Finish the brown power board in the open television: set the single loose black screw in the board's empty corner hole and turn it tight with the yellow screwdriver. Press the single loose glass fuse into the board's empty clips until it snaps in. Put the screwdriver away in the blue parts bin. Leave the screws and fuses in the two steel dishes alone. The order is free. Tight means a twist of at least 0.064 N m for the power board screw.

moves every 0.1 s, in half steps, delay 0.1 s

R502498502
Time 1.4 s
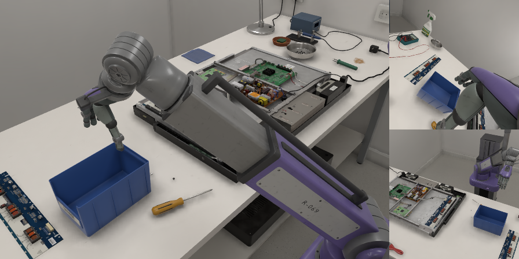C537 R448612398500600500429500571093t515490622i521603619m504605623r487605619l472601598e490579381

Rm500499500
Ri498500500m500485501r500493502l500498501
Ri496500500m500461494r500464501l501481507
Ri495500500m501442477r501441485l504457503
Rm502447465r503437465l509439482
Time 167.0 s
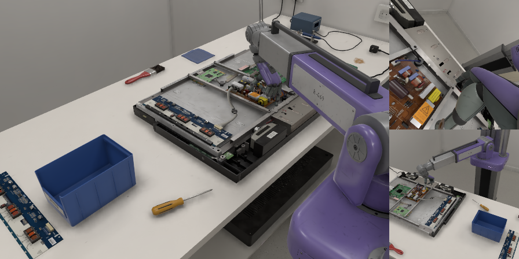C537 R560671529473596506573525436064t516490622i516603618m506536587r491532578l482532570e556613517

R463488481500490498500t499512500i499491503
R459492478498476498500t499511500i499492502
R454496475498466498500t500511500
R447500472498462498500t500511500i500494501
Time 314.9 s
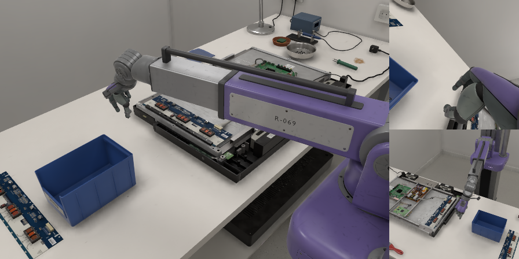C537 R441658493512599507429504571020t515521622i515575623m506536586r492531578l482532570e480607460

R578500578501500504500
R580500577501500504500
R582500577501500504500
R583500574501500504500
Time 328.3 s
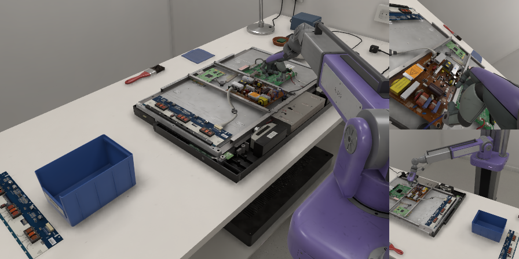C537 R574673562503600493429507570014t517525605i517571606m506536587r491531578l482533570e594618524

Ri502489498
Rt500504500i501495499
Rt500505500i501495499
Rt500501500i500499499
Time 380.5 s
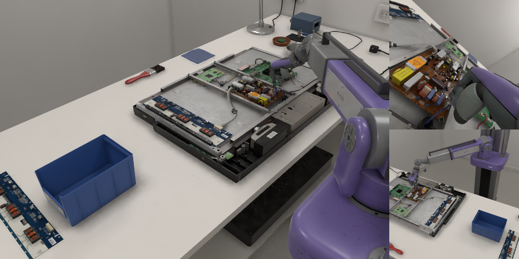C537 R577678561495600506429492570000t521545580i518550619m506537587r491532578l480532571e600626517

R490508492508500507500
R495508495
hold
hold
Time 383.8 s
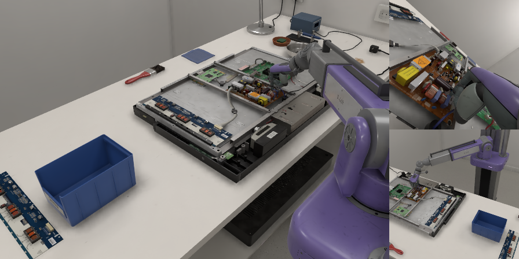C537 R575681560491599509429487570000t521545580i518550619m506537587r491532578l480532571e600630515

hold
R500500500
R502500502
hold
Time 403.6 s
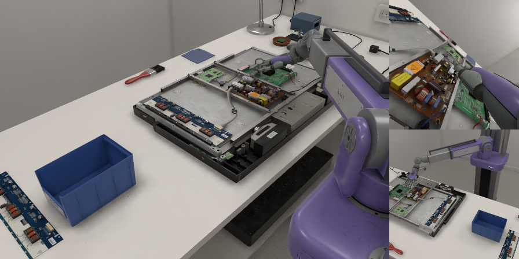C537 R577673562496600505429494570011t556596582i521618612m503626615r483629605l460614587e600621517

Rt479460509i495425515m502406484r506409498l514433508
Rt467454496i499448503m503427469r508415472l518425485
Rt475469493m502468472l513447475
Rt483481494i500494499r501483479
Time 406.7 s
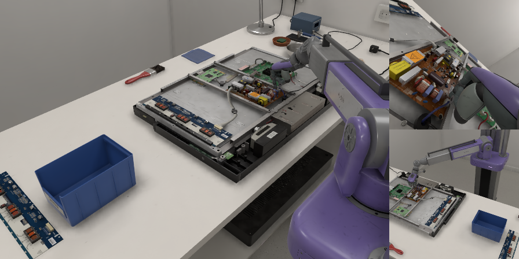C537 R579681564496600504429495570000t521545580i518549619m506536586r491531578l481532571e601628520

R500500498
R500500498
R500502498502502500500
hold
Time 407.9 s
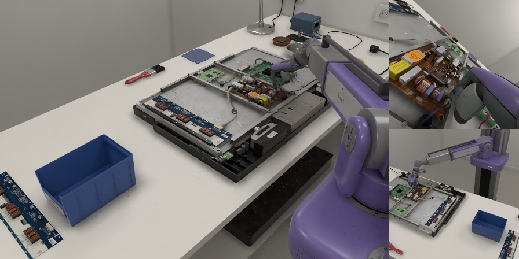C537 R578681564496600504429494570000t521545580i518549619m506536586r491531578l481532571e601628520

hold
Ri500501500
R498498498
hold
hold
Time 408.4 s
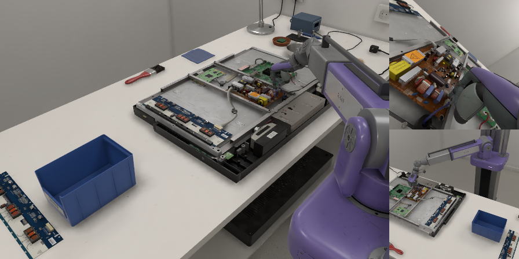C537 R578681564496600504429494570000t521545580i518550619m506536586r491531578l481532571e601628520

R499500496
hold
R497498497
hold
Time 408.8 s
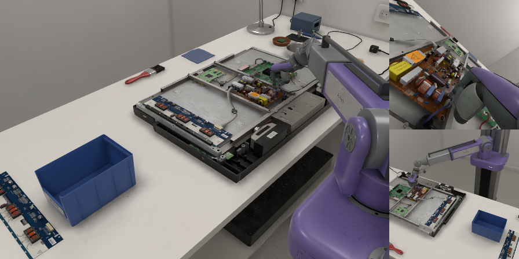C537 R578681563496600504429494570000t521545580i518550619m506536586r491531578l481532571e601628519

hold
hold
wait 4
R499498496
hold
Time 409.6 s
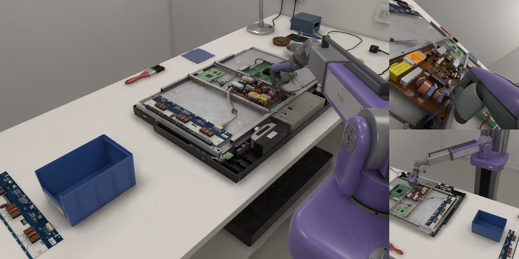C537 R578681563496600504429494570000t521545580i518550619m506536586r491531578l481532571e600628519

hold
R500500498
R499500496
hold
hold
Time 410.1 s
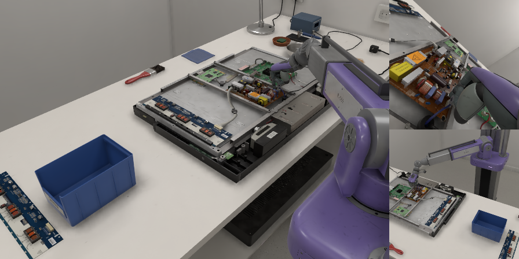C537 R578681562496600504429494571000t521545580i518550619m506536586r491531578l481532571e600628519

hold
Ri500499500
hold
hold
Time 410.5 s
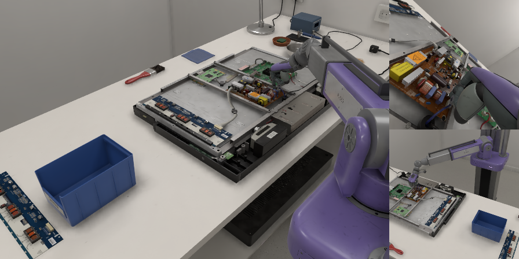C537 R578681562496600504429494570000t521545580i518550619m506536586r491531578l481532571e600628519

R498490498
R498478498498502498500
R493466495493510495500
R488462492490518492500
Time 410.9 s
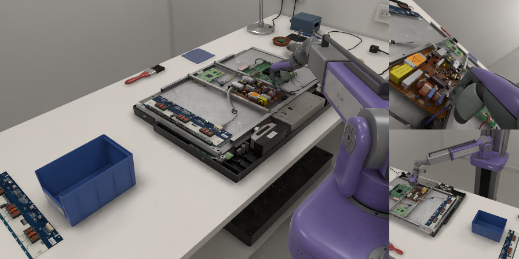C537 R577678562497600503430496572000t521545580i518550619m506536586r491531578l481532571e599624519

R488466492492518491500
R491472496494514493500
R495484497
hold
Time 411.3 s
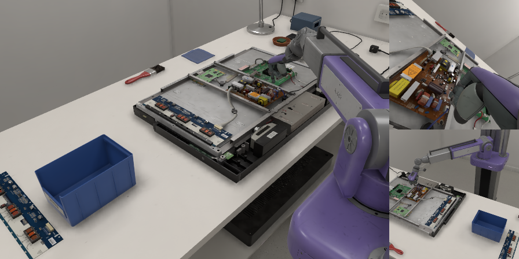C537 R575672561503600498439503579000t521545580i518550619m506536586r491531578l481532571e593618517

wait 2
Rt500500502i500503501
Rt499498513i499511503
Rt496480535i497530504
Rt495458540i498547500l501500500
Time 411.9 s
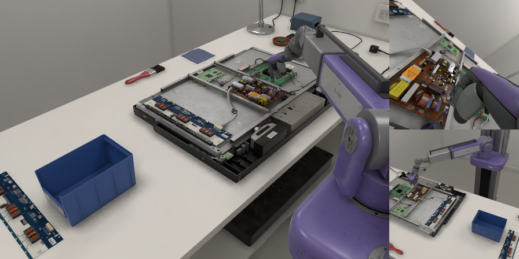C537 R575672561503600498439503579000t519538603i516568623m506536587r491531578l481532571e593618517

Rt495447529
hold
Ri500511497
Rl501501500
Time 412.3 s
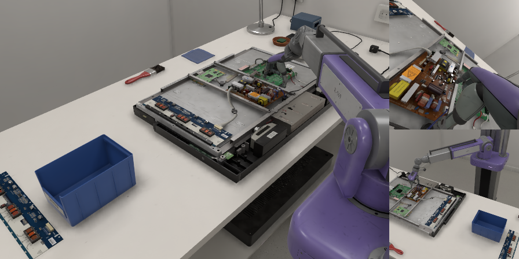C537 R575672561503600498439503579061t515492623i516600620m506536587r491531578l481532571e594618517

hold
Rt500503499i500495501
Rt500507500i500491503
Rt500510500i500491503
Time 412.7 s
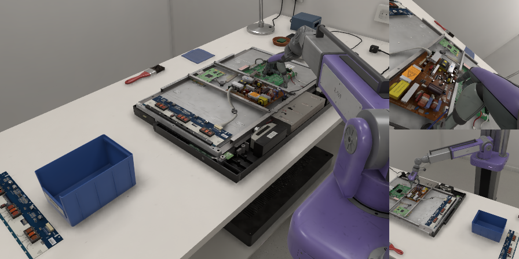C537 R575672561503600498439503579059t515493622i515598620m506536587r491532578l481532571e594618517

Rt500511500i500494502
Rt500511499i500494501
Rt500511499i500492501
Rt499510500i499490501
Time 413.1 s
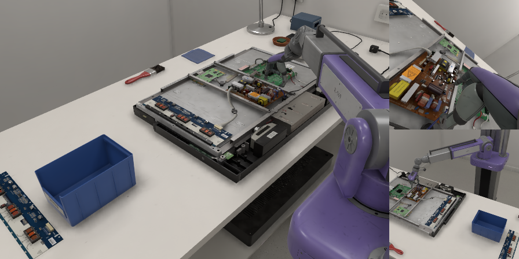C537 R575672561503600498439503579042t515506622i516589622m506536587r491532578l481532571e594618517

Rt499509500i499492501
Rt500507501i500491501
Rt500505500i500490500
Rt500504500i500490500
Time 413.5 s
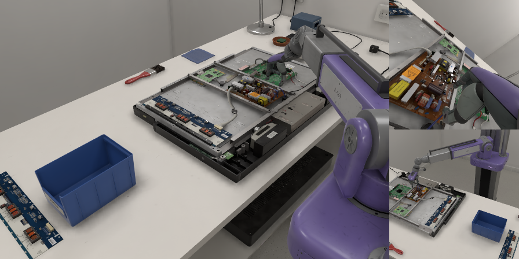C537 R575672561503600498439503579025t515516622i515576623m506536586r491532578l481532571e594618517

Rt500505500
Rt500506500i500493500
Rt500507500i500492500
Rt500507500i500490499
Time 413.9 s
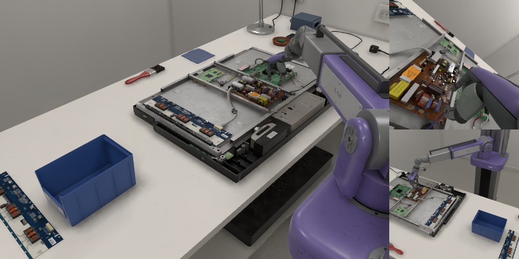C537 R575672561503600498439503579016t515522622i515569623m506536586r491532578l481532571e594618517

Rt500508500i501490499
Rt500510500i501495499
Rt500511500i501496499
Rt501503499i501496499r500500499l501500499
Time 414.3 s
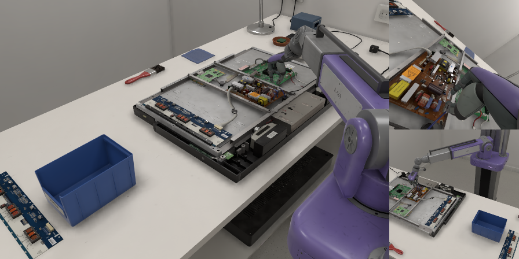C537 R575672561503600498439503579001t515532622i516560622m506536586r491532578l481532571e594618517

Rt501504498i501493498m501499496r500499496l501499497
Rt500501500i499500500m501500500r500499500l501500500
Rt499500500i499508502m500500501r500500501
Rt500504499i499507501m500500501r500500499l501500500
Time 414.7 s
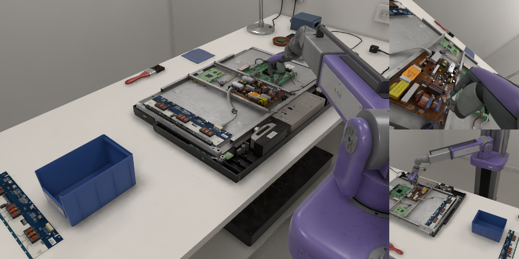C537 R575672561503600498439503579000t515535622i516558621m507536586r492531577l482532570e594618517

Rt500501500i500502500m500501501r500501500l500500501
Rt500502501i500499500
Ri500497500r500500501
hold
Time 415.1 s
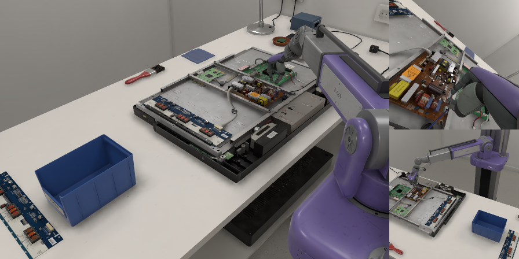C537 R575672561503600498439503579000t515537622i516561622m507537586r492532578l481532570e594618517

Rt500505499i500501500m500499500r500499500
Rt500507497i500497499m500498496r500499496l501500497
Rt500501500i500499500m499500500r499500500l501501500
Rt499498501m500500501
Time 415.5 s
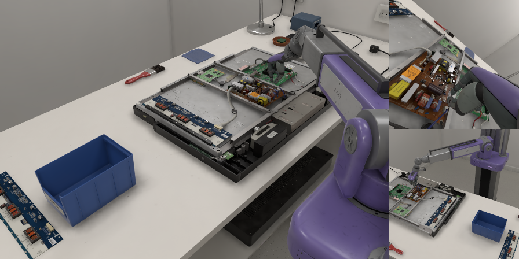C537 R575672561503600498439503579000t515538622i516559622m506536586r491531578l482532570e594618517

Rt500497501r500500502
Rm500500501
hold
Rl500500501
Rr500500499
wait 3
R500502498t500501500i500499500
R502504498498500500500t500506498i501494499m500499498r500500497l501500498
R502504500t500501500i500499500m501500500r500500499l501500500
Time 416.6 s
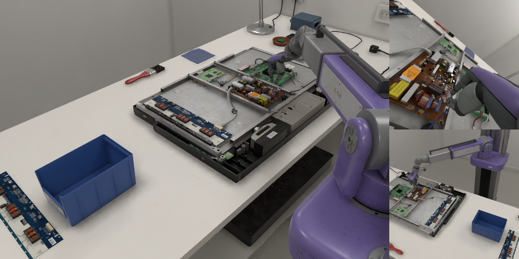C537 R575672561503600498439504579000t515538622i516558621m506536587r491531578l482532570e594618518

R500504500t500503499i500497499m500500499
R500504498t500499500i500502500m500500501r500500501l500500502
R502504498i500501500
R502504498
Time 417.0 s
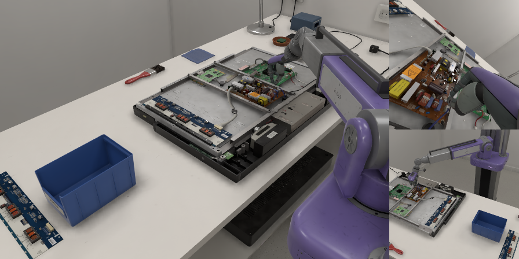C537 R575673561502600497439504579000t516539621i517556621m506536587r492531578l482532570e594619518

R500504498
R500506498500502500500i500499500
R502506500i500499500
R502504500i500500501
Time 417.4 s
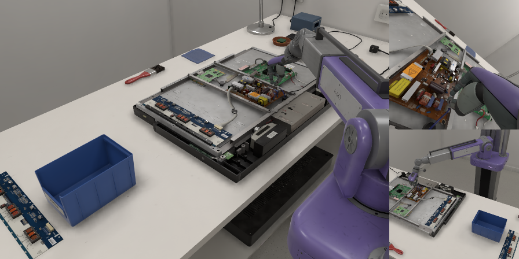C537 R575675561502600497440504580000t516538622i517556621m506536587r492531578l482532571e594621518

R502504498
R500504498
R500504498
R500506498
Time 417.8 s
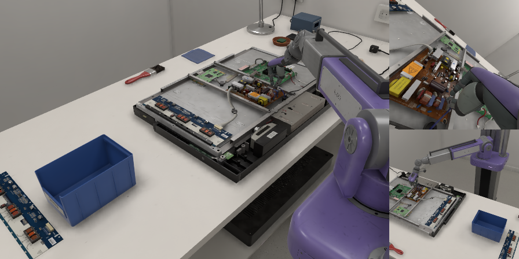C537 R576676561502600497440504580000t516538622i517557621m506536587r492531578l482532571e594622518

R502504498500500502500
hold
hold
R500500500
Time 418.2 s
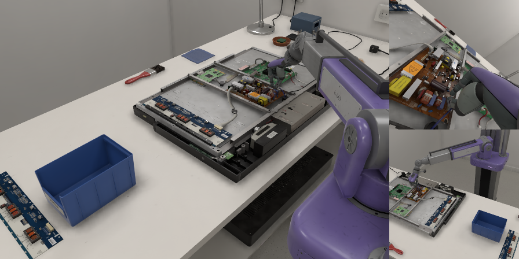C537 R576677561502600497440503580000t516538622i517557621m506536587r492531578l482532571e594622517

hold
R500498498
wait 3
R500496498
hold
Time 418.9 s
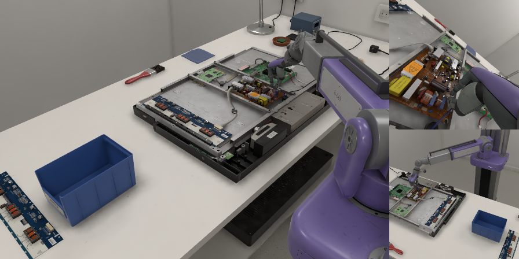C537 R576677561502600497440504580000t515538622i517557621m506536587r492531578l482532571e594622517

hold
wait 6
R500500500
hold
hold
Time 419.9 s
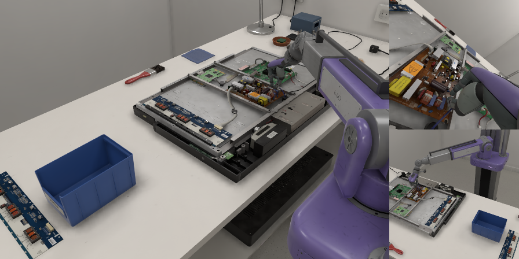C537 R576677561502600497440504580000t515538622i517557621m506536587r492531578l482532571e594622518

hold
R500502500
R500504500
R500504498502500498500
R502504498
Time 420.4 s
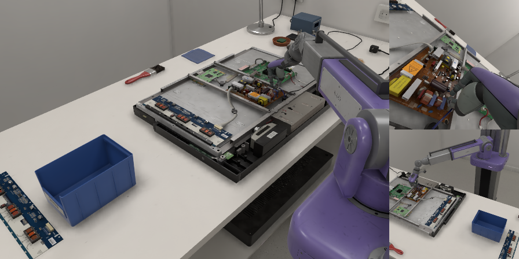C537 R576678561502600497440504580000t515538622i517557621m506536587r492531578l482532571e594623517

R500504500
R500504500
R500504498
R500504498
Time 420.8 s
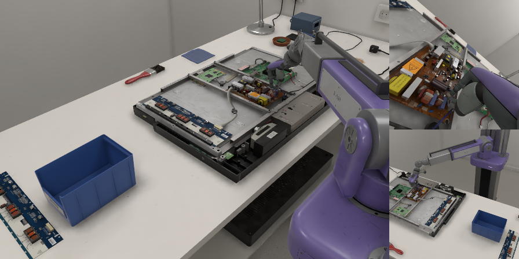C537 R576679561503600497440504580000t515538622i517557621m506536587r492531578l482532571e594624517

R500504498
R500504498
hold
hold
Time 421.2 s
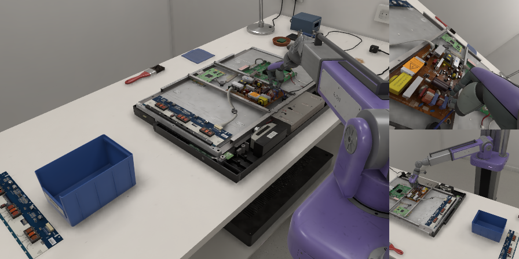C537 R576680561503600497440504580000t515538622i517557621m506536587r492531578l482532571e594625517

hold
R500500498500502500500t499501501
hold
hold
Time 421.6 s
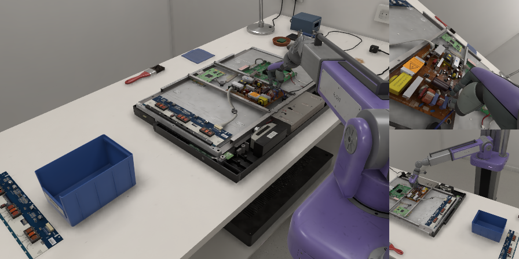C537 R576680561503600497440504580000t515538622i517557621m506536587r492531578l482532571e594625517

R500498500
hold
hold
R500488498t500501499
R502478498502498500500
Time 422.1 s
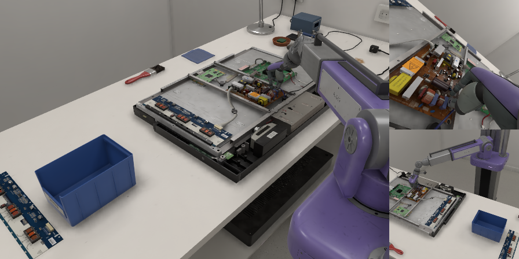C537 R576680561503600497440504580000t515538623i517557621m506536587r492531578l482532571e594625517

R504470501505490503500
R507468505508480509500
R509472504510478508500
R507480503508482509500
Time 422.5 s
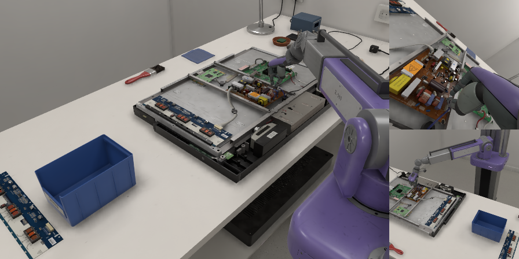C537 R576674562499600502433498574000t515538622i517557621m506536587r492531578l482532571e598621518

R504490501
R502496500502498502500
hold
hold
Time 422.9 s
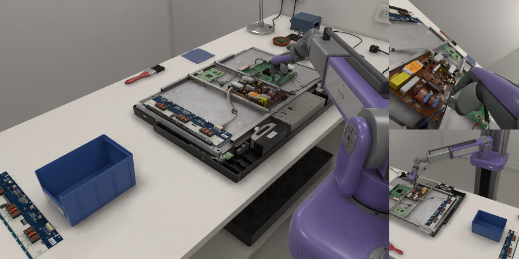C537 R577673562496600505429494570000t515538622i517557621m506536587r492531578l482532571e600621518

hold
Rt511505500i499514502m500502505r500500501
Rt535519493i500543498m498524527r499505514l500501502
Rt547535479i503569483m496572534r493546539l492519525
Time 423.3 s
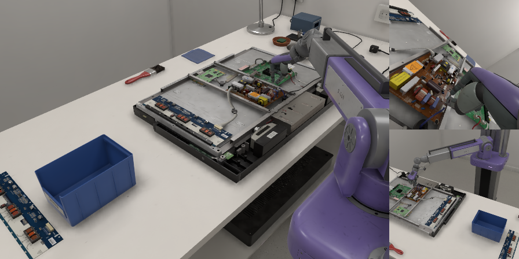C537 R577673562496600505429494570003t536547621i516583623m505547604r491533586l482533572e600621518

Rt539547465i509567471m498598513r492585531l482557530
Rt509550458i509542475m500589485r492597504l477577513
Rt492536468i507516486r497567483l484570488
Rt492516485i503504496m501512492r500530482l494534485
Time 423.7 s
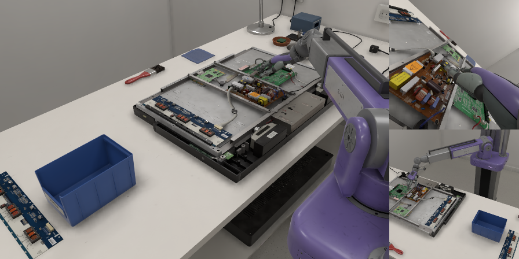C537 R577673562496600505429494570027t561597580i525636597m504643604r482628606l460604595e600621518

Rt496502499i499493507m500495505r500509492l500513489
Rt498486510i492466523m499467519r500488508l501498502
Rt489472513i491434526m500419510r503439518l504471515
Rt477460507i495425515m502405484r506409498l513433508
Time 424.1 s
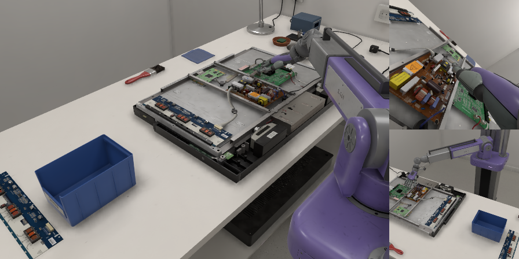C537 R577673562496600505429494570000t551584588i517593622m503591623r484602616l462601597e600621518

Rt468455495i499447503m503425466r508415473l518424486
Rt476468494i501475497l514446474
Rt487484494r501483477l509477474
Rt495497495i500497499r502494488l505495491
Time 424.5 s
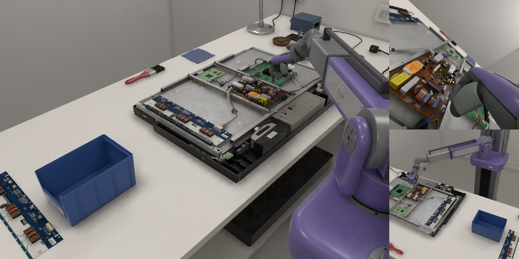C537 R577673562496600505429494570000t524548583i517555621m506537588r491534585l478534577e600621518

Rt497497497i500496499l503498494
R502502500i500497499
R502506500498500500500t498498500i501496499l501500497
R500508500t499499500i500498499l500500499
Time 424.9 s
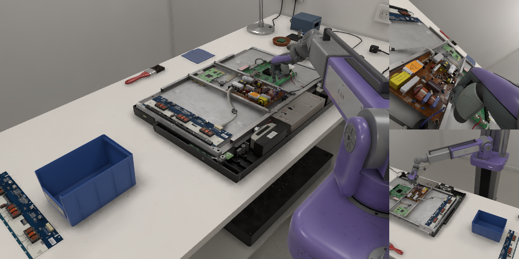C537 R577674562496600504429495570000t522546580i518550619m506536587r492531579l481532571e600622518

R500508500i500499500
R502508500
R502508500
hold
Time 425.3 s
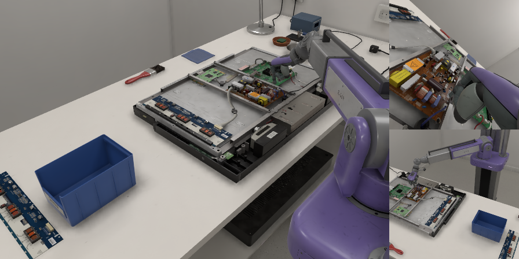C537 R577676562496600504429495570000t522546580i518550619m506536587r492531578l480532571e600623519

hold
hold
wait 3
R502502500
R502506502
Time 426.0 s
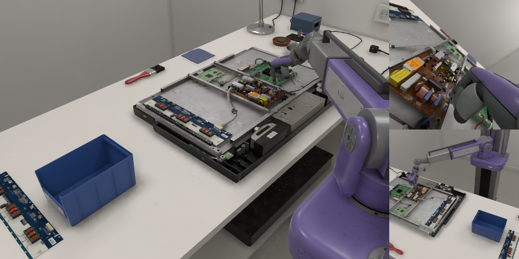C537 R578676563496600504429495570000t522546580i518550619m506536587r492531578l480532571e600624519

R504508501
R505510503500500502500
R505514503
R504514501502500502500
